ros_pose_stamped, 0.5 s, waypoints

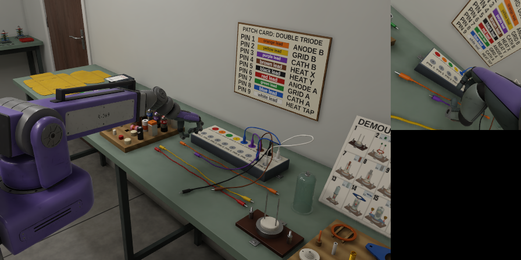R 669 11 95, 11 -18 -98, 91 -38 17, 8, tips 18 29 104, 18 67 105, 6 36 86, -9 31 78, -18 32 70. Base. Camera -275 -760 708, 70 57 -43, 63 -78 1
pose: {position: {x: 0.6692, y: 0.0113, z: 0.0955}, orientation: {x: 0.830, y: 0.547, z: -0.004, w: 0.107}}
gripper: {position: 0.0078}
thumb: {thumb_x: 0.0180, thumb_y: 0.0288, thumb_z: 0.1042}
index: {index_x: 0.0178, index_y: 0.0668, index_z: 0.1052}
middle: {middle_x: 0.0059, middle_y: 0.0363, middle_z: 0.0864}
ring: {ring_x: -0.0090, ring_y: 0.0309, ring_z: 0.0780}
little: {little_x: -0.0184, little_y: 0.0324, little_z: 0.0700}
base: {forward: 0.0000, left: 0.0000, turn_left: 0.000}

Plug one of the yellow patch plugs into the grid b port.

pose: {position: {x: 0.6317, y: 0.1299, z: 0.0771}, orientation: {x: 0.903, y: 0.425, z: 0.043, w: -0.054}}
gripper: {position: 0.0081}
thumb: {thumb_x: 0.0180, thumb_y: 0.0287, thumb_z: 0.1042}
index: {index_x: 0.0177, index_y: 0.0670, index_z: 0.1051}
middle: {middle_x: 0.0058, middle_y: 0.0366, middle_z: 0.0866}
ring: {ring_x: -0.0091, ring_y: 0.0309, ring_z: 0.0776}
little: {little_x: -0.0177, little_y: 0.0325, little_z: 0.0696}
base: {forward: -0.0001, left: -0.0001, turn_left: 0.000}
